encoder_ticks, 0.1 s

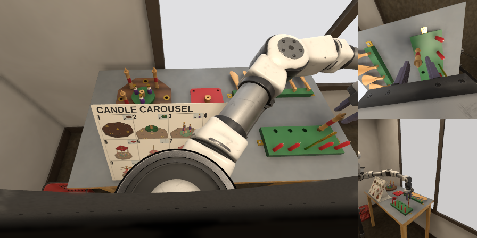R joints 33 96 99 62 81 84 -4, 531 -587 140, 1 -1 -100, -100 0 -1, 40. Torso joints 658. Base. Head -2 60. Camera 237 -2 652, 50 -2 -87, -3 -100 0
2423,3142,3178,2756,2965,3006,1997,40,658,0,0,2048,2026,2731

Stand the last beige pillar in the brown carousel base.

2426,3121,3190,2754,2977,2986,1997,40,658,0,0,2048,2026,2730
